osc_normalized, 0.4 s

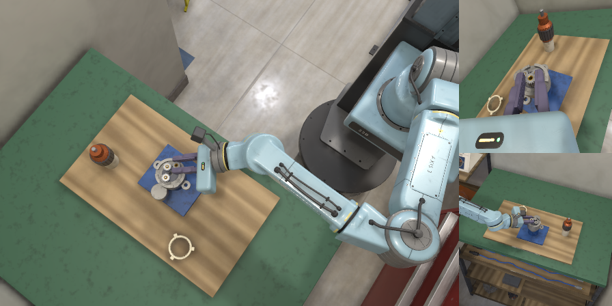R 581 -375 151, 59 -75 -31, -80 -58 -11, 16. Base. Camera 660 -175 975, -19 -14 -97, -59 81 0

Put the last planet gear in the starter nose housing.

[0.056, -0.016, -0.030, -0.140, 0.064, 0.140, 0.99, 0.000, 0.000, 0.000]
